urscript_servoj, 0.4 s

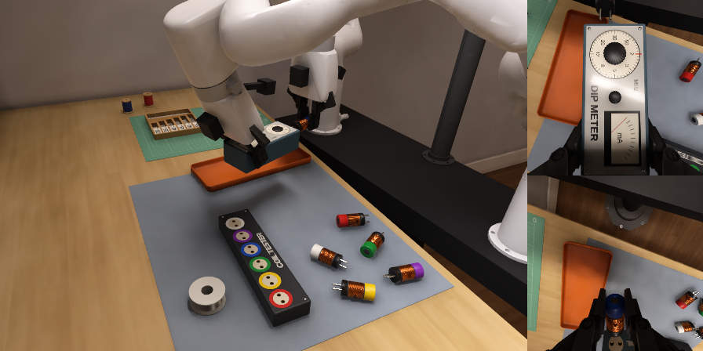R joints 107 -27 -58 135 -26 62 -129, 341 -62 136, 1 0 -100, -24 97 0, 23. L joints 26 39 3 67 14 92 -139, 534 -1 130, -40 -10 -91, -24 97 0, 65. Camera 847 564 475, -45 -72 -53, -85 52 2
servoj([1.8677, -0.4767, -1.0082, 2.3624, -0.4576, 1.0886, -2.2460]) # right
rq_move(188) # right
servoj([0.4614, 0.6830, 0.0474, 1.1692, 0.2522, 1.6030, -2.4276]) # left
rq_move(70) # left

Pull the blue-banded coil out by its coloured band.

servoj([1.8456, -0.4967, -1.0028, 2.3821, -0.4757, 1.0873, -2.2472]) # right
rq_move(254) # right
servoj([0.4846, 0.6882, 0.0377, 1.1671, 0.2321, 1.6217, -2.5012]) # left
rq_move(99) # left
